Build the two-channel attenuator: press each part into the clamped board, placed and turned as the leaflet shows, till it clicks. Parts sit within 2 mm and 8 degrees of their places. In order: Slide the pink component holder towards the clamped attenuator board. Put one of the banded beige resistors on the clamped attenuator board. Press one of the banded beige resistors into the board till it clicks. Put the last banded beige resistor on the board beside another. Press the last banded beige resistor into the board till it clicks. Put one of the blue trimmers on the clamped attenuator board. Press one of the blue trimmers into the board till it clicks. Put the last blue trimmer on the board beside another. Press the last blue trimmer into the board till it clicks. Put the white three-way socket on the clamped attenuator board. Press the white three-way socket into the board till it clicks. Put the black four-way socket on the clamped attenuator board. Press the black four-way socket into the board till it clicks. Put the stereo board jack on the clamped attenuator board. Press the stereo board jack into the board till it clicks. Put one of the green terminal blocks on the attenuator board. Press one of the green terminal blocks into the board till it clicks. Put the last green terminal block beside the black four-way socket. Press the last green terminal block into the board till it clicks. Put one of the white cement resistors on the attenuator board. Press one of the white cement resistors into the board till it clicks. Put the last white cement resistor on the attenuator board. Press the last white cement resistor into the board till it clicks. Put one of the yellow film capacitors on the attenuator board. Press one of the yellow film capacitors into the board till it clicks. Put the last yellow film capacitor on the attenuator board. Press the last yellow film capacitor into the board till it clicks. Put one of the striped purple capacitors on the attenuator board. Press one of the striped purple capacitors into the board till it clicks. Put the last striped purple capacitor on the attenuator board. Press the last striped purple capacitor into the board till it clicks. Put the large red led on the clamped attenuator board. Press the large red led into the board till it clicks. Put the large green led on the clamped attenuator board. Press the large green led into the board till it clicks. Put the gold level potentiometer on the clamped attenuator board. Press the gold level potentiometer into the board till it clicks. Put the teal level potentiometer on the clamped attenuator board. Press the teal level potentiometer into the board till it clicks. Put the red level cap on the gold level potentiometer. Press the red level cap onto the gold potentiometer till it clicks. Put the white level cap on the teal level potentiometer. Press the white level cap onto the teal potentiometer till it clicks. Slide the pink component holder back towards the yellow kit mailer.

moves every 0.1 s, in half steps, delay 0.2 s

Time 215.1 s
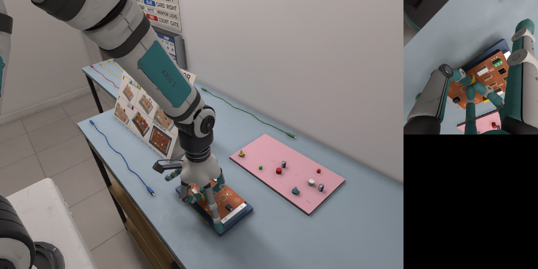C538 R487637360499600500577501564007t500489633i608465634m507510633r493509633l394466635e448491318

hold
hold
R499500497
R499502497
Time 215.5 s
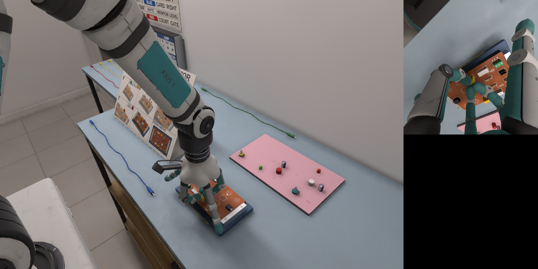C538 R487637360499600500577501564007t500489633i608465634m507510633r493509633l393465635e448491318

R499502497
R499502497
hold
hold
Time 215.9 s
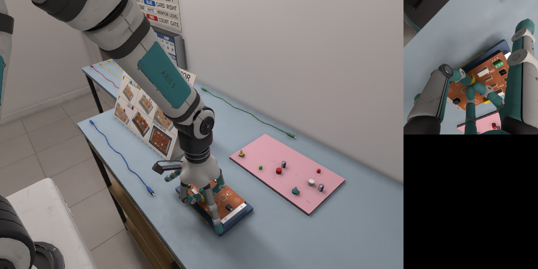C538 R487638360499600500577500564007t500489632i608465634m507510633r493509633l393465635e448491318

R499500497
R500498496
R500496496
R501494498
hold
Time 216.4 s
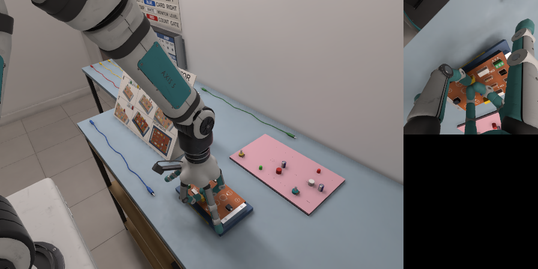C538 R487637360499600500577501564007t500489633i608465634m507510633r493509633l393465635e448491318

R499496497
hold
hold
R501500498499500502500
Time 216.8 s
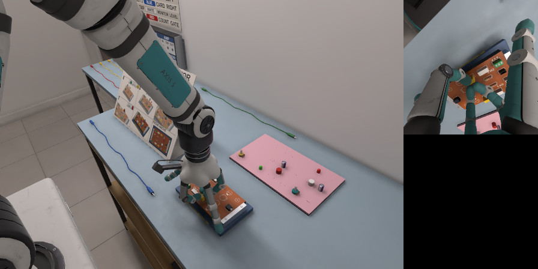C538 R487637360499600500577501564007t500489633i608465634m507510633r493509633l393465635e448490317

R501500498498500503500
R502502497
hold
R501502498
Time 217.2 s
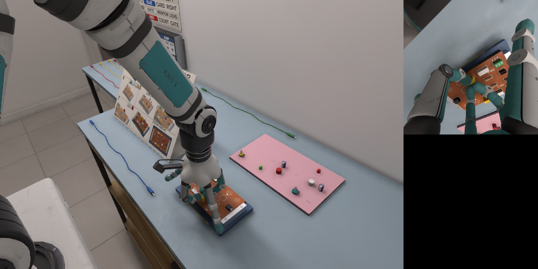C538 R487637360498600499577503563007t500489633i608465634m507510633r493509633l393465635e449491318

R498502499
hold
hold
R499500497
